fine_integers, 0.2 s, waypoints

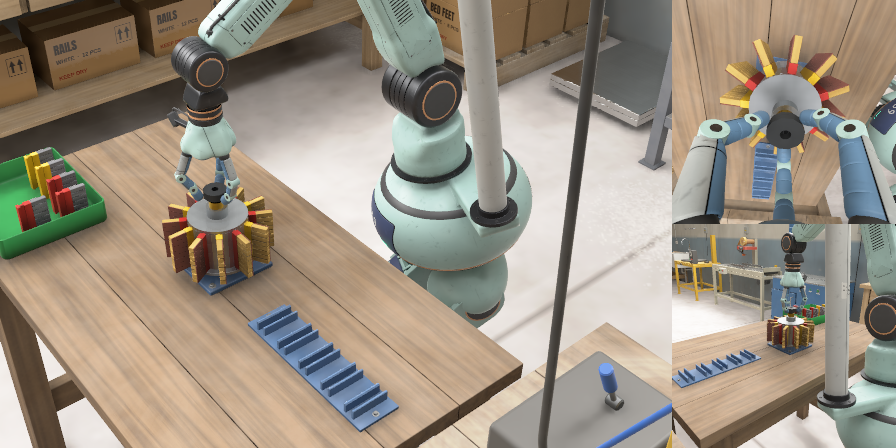R 393 122 168, -1 0 -100, -100 -6 1, 41, tips 0 -28 147, 25 14 147, -26 15 147. Base. Camera 528 1509 1120, -20 -78 -60, -97 25 0
39344,12155,16772,22837,-21516,-143,4148,0,-2753,14669,2537,1435,14723,-2566,1465,14708,0,0,0

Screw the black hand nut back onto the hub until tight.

39353,12157,16704,21254,-23089,-148,2255,0,-1445,14108,655,360,13817,-731,400,13802,-9,11,0
